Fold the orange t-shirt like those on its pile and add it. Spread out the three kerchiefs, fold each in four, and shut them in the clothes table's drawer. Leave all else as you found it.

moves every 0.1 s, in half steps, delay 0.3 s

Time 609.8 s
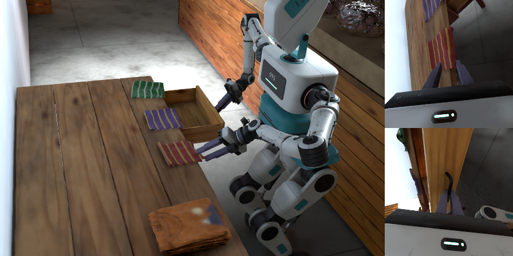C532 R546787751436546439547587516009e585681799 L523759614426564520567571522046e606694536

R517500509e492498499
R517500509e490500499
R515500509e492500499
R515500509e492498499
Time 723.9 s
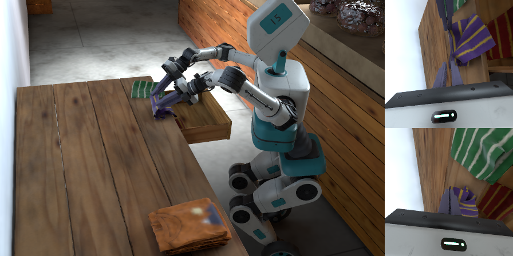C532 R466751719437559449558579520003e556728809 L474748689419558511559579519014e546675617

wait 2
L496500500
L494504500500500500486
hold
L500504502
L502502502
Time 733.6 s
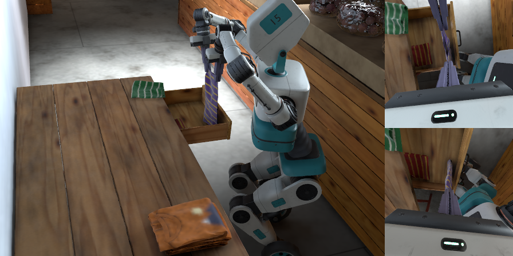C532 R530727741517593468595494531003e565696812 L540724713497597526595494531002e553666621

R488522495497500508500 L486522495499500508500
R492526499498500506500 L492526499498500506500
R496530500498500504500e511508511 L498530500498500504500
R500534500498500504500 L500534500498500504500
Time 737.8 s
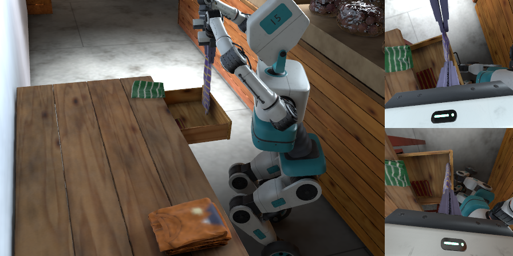C532 R531718775511596474599492511003e583690820 L534715745504594535599491511002e549670651

hold
hold
hold
hold
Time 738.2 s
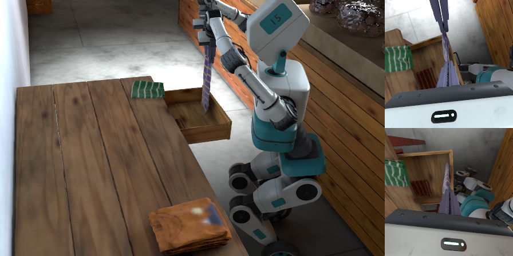C532 R531718775511596474599492511003e583690820 L534715745504594535599491511002e549670651

hold
R490508499500500498500 L492506501500502498500
R482514497 L484514499
R476516498500500498500 L476518498500500498500
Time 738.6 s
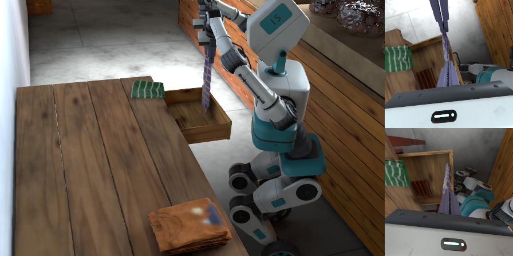C532 R531718775511596474599492511003e583690820 L534715745504594535599491511002e549670651

R476514498500500498500 L476514498500500498500
R472514498 L474512496
R470514498 L470512496
R468510497 L468512497
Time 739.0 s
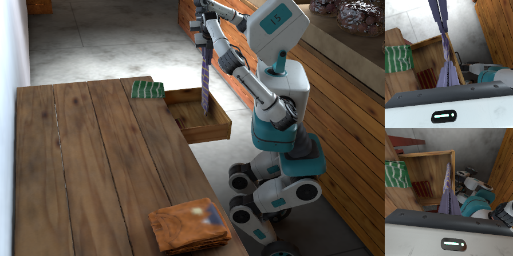C532 R527721774513596474599490511003e580690818 L530718745506593535599490511002e547673651

R465510495 L466510497
R463510495 L462508497
R462510497 L462510497500500502500
R462510497498500504500 L462512497500500506500
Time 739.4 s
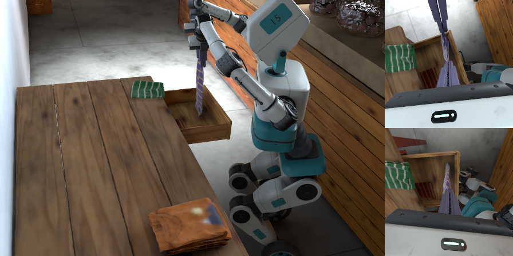C532 R520723773513596474599490511003e575690815 L523720744506594535599489510002e545676652

R462512497499500508500e487494489 L464512497499500508500
R464512497499500510500 L466512497499500508500
R468514497499502510500 L468516497499500508500
R472520496499502512500 L470520496499500510500
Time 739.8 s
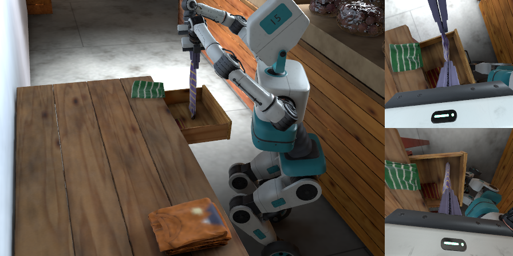C532 R511726773511596473599492511003e570690812 L515723743503594535599493510002e543678654

R474524498499500514500 L474522498499500514500
R478526498499500514500 L478526498499500514500
R482528499499500512500 L482528497499500514500
R490518499499500508500 L490518499
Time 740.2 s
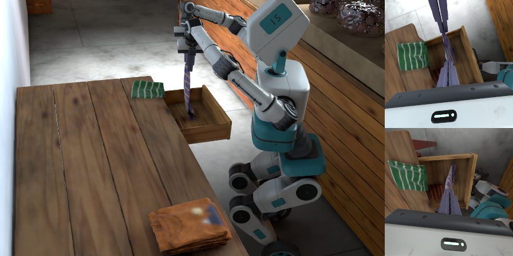C532 R505730772502596472599501511003e570691813 L508727742496594534599501510002e543679654

hold
hold
L500500500
hold
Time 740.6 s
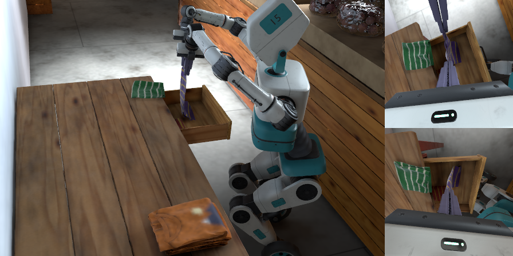C532 R502734772496596471599507511003e571693815 L506731742490594533599507510002e542679652

hold
hold
hold
hold
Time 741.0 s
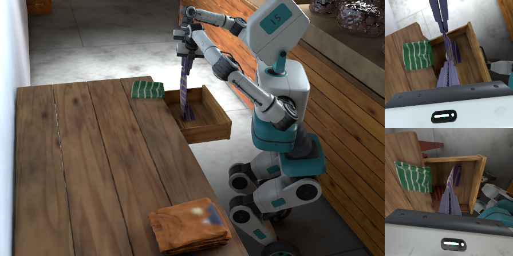C532 R502734772496596472599507511003e572693815 L506730742490594533599507510002e542680652

hold
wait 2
R488516499501500508500 L488516499499500508500
R476532498499500516500 L476532498499500518500
R472540498498500520500 L472540496500500520500e503492486
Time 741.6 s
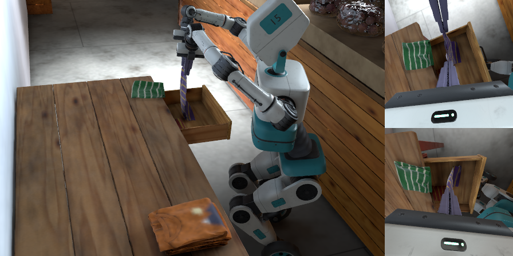C532 R502734772496596472599507511003e572693815 L506731742490594533599507510002e542680652

R474538498498500520500 L474538496500500520500e503492492
R478536498498500520500 L474536496498498520500
R478538498498500520500 L476536498498498520500
R478538498498500522500 L478538500498500522500
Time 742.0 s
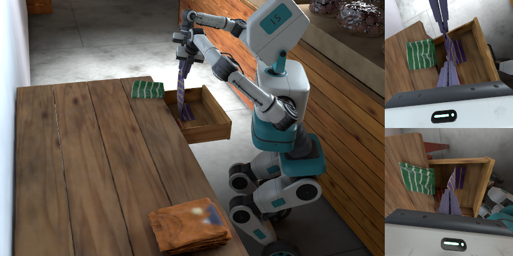C532 R498739771487595471598517511003e574697818 L502736742481593532598517510002e542679650

R478538498498500522500 L478538498498500522500
R478536498498500522500 L480536498498500522500
R480538500498500522500 L482536497498500522500
R484536499498500522500 L484538497498500522500
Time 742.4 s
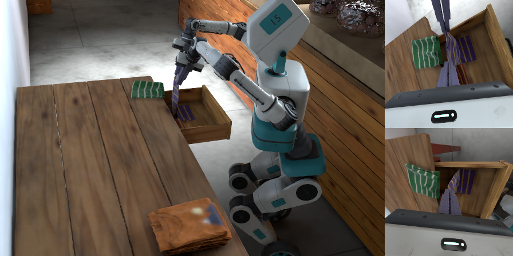C532 R493749770471591469594534510003e579704823 L496746741464588530593534510002e543678650

R488536499498500522500e529520516 L488538499498500522500
R494536498497500516500 L494536498499500516500
R500536500497500512500 L500536500499500510500
R502538500499500508500 L504538500499500508500
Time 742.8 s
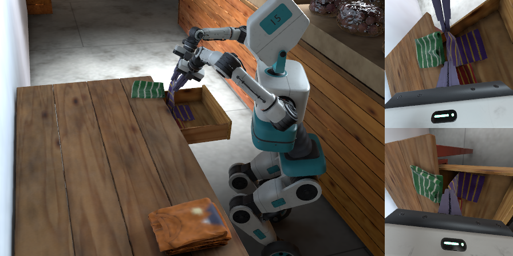C532 R489756770458585468588547510003e583709826 L492753741452583529587548510002e545676652

R504538502498500506500 L508538501499500508500e501506518
R506538502 L512538501500500504500e489518509
R510538501500500498500 L516540501500500498500e484522503
R518538501502500494500 L520540502502500494500e482526499
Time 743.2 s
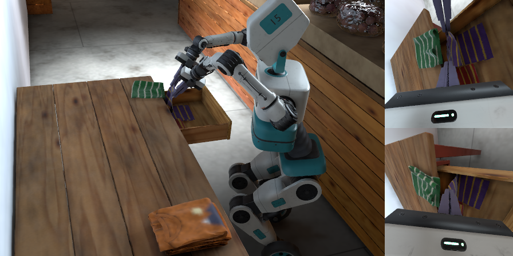C532 R488765770449579467582557509003e589713829 L492762740443577528582557509002e547676657

R524538502501500492500 L526540504501500492500e478530496
R528536504501500492500 L530536504501500490500e482526497
R528534504501500490500 L530534502501500490500e488518503
R528532504501500490500 L530534502501500490500
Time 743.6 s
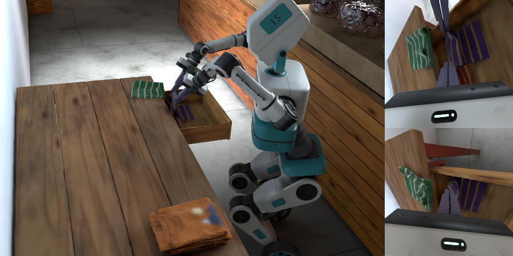C532 R491772770450580467583556509003e590715830 L495770741444578528583556509002e544680657

R526530502501500490500 L528532504499500490500
R526528502501500490500 L528530504499500490500
R526524504501500490500 L528526504501500490500
R526522504501500490500 L530524504501500490500
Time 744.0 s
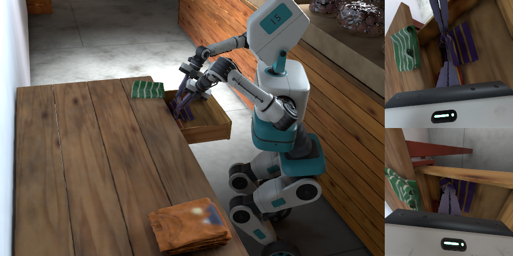C532 R497780771455583468586550509003e592716830 L501778741450581529586550510002e541684657

R524520502501500490500 L526520502501500490500
R516512501 L516514501
hold
hold
